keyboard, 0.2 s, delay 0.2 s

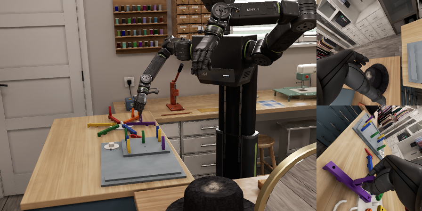R -116 489 1760, -22 97 -8, -5 -10 -99, 1, tips 12 29 104, 13 49 106, 6 38 53, -8 35 47, -18 36 42. L 144 162 1120, 0 100 0, 63 0 77, 81, tips 13 10 103, 18 -89 104, 3 -90 105, -11 -90 102, -24 -88 86. Base. Camera 557, -1 24 97, 100 4 0

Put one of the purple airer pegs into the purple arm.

R> f5 w1 x1 thumb 1 -1 1 index 0 -1 -1 ring -1 1 0
